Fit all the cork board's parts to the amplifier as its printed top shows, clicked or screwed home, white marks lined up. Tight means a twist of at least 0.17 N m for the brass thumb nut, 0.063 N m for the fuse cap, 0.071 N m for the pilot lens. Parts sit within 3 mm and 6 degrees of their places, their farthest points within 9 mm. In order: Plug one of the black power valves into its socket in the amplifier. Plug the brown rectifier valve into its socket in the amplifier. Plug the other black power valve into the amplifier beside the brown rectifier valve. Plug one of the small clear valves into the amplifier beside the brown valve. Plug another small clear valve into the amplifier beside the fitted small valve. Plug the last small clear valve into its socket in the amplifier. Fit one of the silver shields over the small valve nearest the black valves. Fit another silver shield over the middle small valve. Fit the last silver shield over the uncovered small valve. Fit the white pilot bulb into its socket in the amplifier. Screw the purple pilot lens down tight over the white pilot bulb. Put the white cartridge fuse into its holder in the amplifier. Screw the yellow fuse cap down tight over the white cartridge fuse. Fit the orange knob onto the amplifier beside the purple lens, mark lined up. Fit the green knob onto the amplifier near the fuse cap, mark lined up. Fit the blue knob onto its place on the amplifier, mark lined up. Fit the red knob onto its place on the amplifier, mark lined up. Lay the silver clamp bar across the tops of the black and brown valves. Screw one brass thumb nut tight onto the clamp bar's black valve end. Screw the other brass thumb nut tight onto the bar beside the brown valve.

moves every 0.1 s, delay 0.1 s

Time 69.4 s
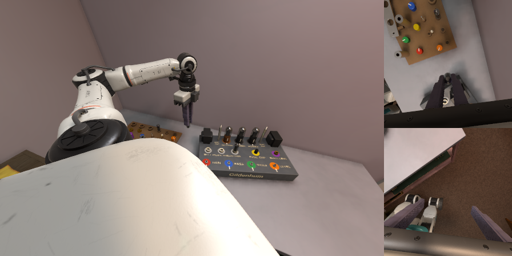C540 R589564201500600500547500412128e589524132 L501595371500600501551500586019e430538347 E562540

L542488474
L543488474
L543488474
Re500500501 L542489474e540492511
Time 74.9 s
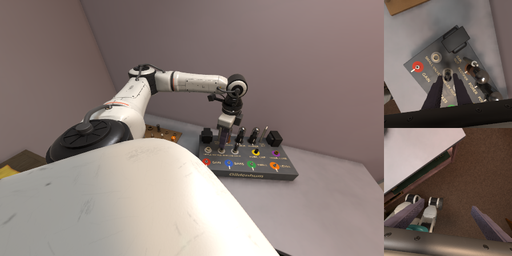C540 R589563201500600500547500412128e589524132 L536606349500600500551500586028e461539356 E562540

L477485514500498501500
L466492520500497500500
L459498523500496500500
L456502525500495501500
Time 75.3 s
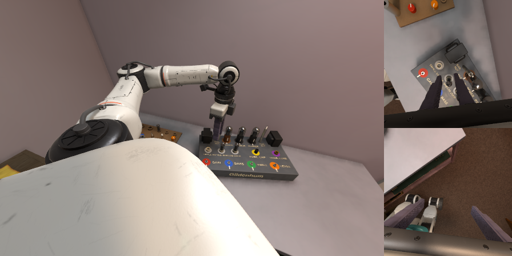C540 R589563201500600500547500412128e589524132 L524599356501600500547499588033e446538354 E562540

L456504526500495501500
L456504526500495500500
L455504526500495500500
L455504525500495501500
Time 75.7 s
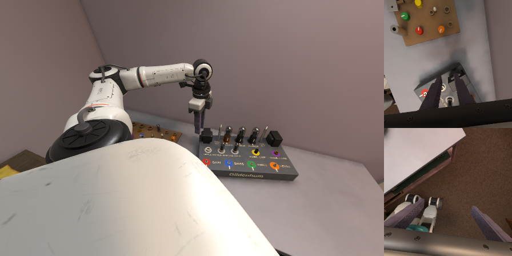C540 R589563201500600500547500412128e589524132 L507600366500600500541500591033e434538349 E562540

Re500499500 L456504525500495501500e474503483
L456504526500495500500
L456504526500494500500
L456504525500494501500
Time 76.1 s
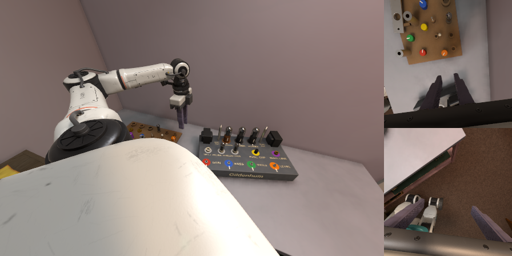C540 R589564201500600500547500412128e589524132 L485602378501600499533500594033e419539339 E562540

L456504525501495501500
L456504525501495500500e488503488
L456504526500495500500
L458507525500496501500
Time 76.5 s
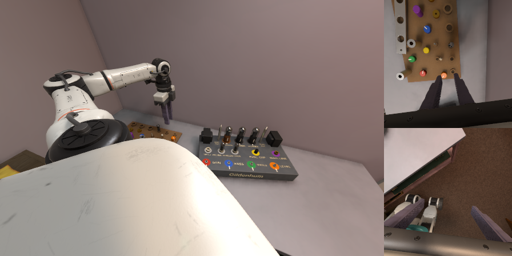C540 R589564201500600500547500412128e589524132 L465604389501600500525500597033e414540334 E562540

L462511522501497501500
L472517516501497501500
L483520510501497500500
L493519505
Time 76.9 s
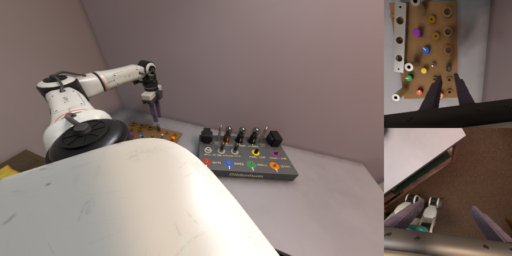C540 R589563201500600500547500412128e589524132 L450610398500600500520500598033e413539333 E562540

L498515501e501505500
L501508500e500504500
hold
L500500500
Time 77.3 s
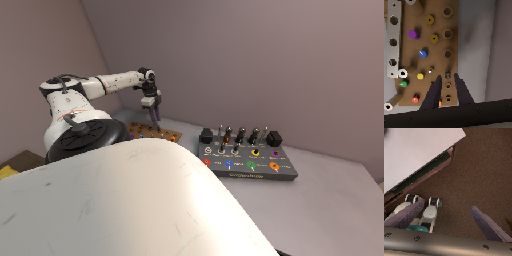C540 R589564201500600500547500412128e589524132 L449615398500600500520500598033e413540333 E562540

hold
L500501500
L501507500
L502513500
L501516500
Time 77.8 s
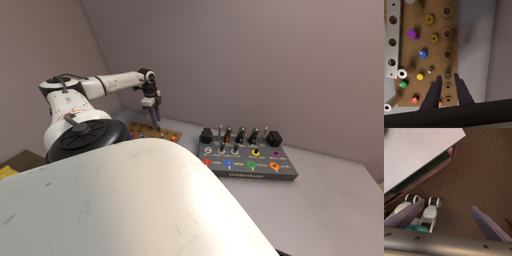C540 R589564201500600500547500412128e589524132 L450617399500600500520500598033e413540334 E562540

L500517500
L500514500
L500510500
hold
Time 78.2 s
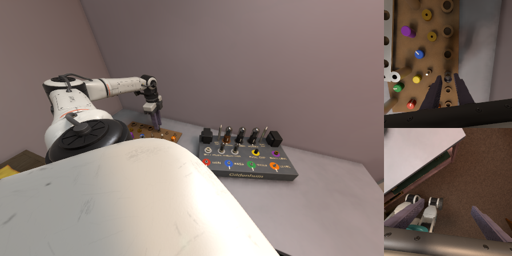C540 R589564201500600500547500412128e589524132 L450623398500600500520500598033e414540334 E562540

L500501500
L500500500500500500467
hold
hold
hold
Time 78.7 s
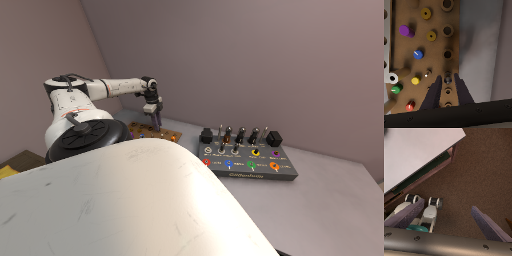C540 R589564201500600500547500412128e589524132 L450625398500600500520500598024e414540335 E562540

L501500500
hold
hold
hold
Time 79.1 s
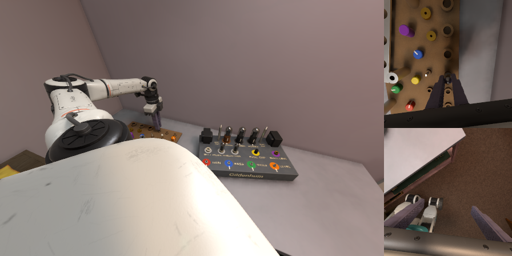C540 R589564201500600500547500412128e589524132 L450625398500600500520500598019e414540335 E562540

L500493500
L501485499
L507478495
L515474489e497502497
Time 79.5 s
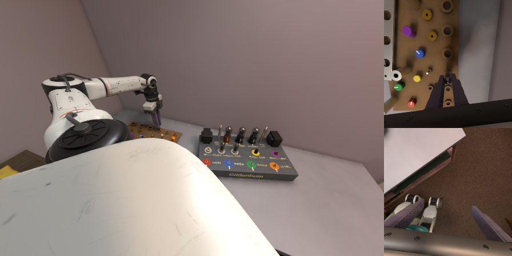C540 R589564201500600500547500412128e589524132 L451619398500600500520500598019e413540334 E562540

L527475481e498502498
L537477475e501501501
L541480471
L543483470
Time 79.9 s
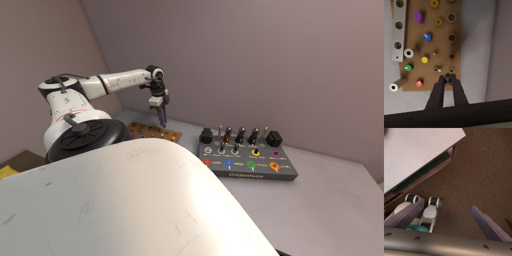C540 R589564201500600500547500412128e589524132 L463609389500600501520499598019e413540333 E562540

L543485470
L543484470
L543484471
L543484471
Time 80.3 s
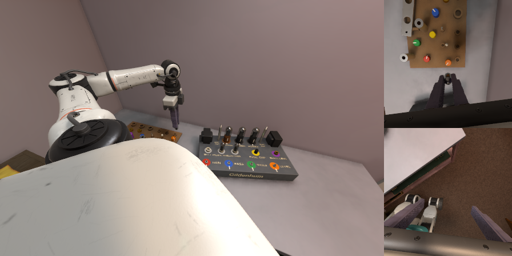C540 R589564201500600500547500412128e589524132 L485601374500600501520499598019e419539339 E562540

L542484470
L542484470
L543484470
L543486471
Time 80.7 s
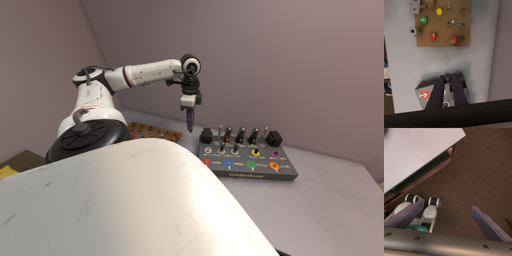C540 R589564201500600500547500412128e589524132 L504594361500600501520499598019e431538347 E562540

L540490473
L534496476
L524507483
L514517491
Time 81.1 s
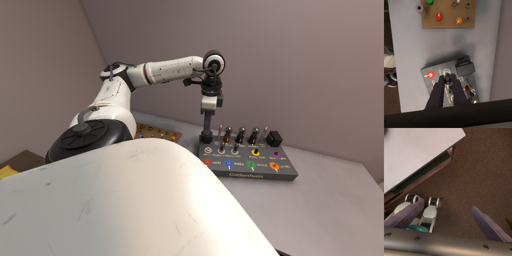C540 R589564201500600500547500412128e589524132 L518593351500600500520500598019e445537353 E562540

L505528497
L501535499
L500529501
L500519501
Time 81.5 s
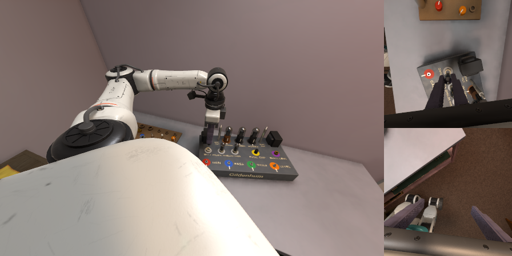C540 R589564201500600500547500412128e589524132 L520605350500600500520500598019e445539353 E562540

L500509500
L500503500
hold
hold
L500502500
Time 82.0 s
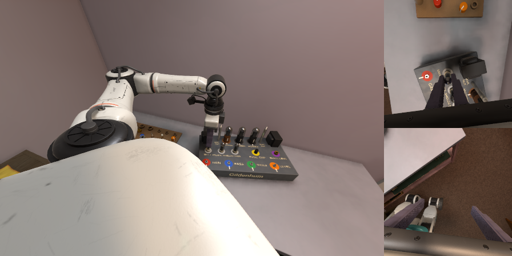C540 R589564201500600500547500412128e589524132 L520608350500600500520500598019e445540353 E562540

L500504499
L500505499
L500504500
L500504500
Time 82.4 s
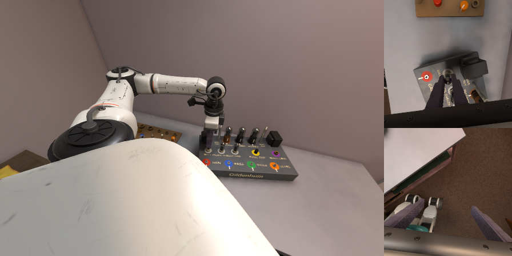C540 R589564201500600500547500412128e589524132 L520610350500600500520500598019e445540353 E562540

L499504500
L499507500
L499509500
L499511500
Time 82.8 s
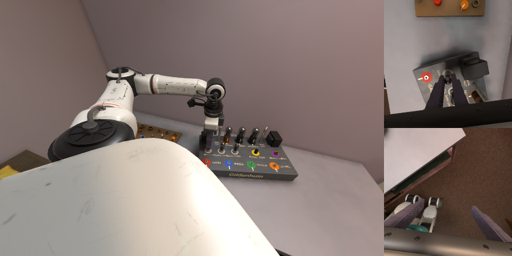C540 R589564202500600500547500412128e589524132 L520611350500600501520499598019e445540353 E562540

L499513500
L499514500
L498516500
hold
